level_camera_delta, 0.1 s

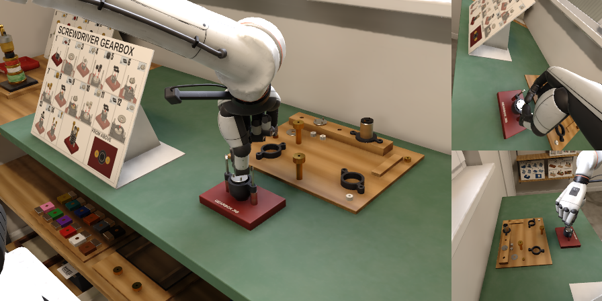R -15 473 785, -1 100 1, -4 -1 100, 0, tips 24 52 155, 26 79 158, 9 64 89, -14 61 80, -31 59 73. Base. Camera 566, -4 49 87, 100 8 0

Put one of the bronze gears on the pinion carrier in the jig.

R500516500500500500500t501509496i501491496m500500500r500500500l501500501
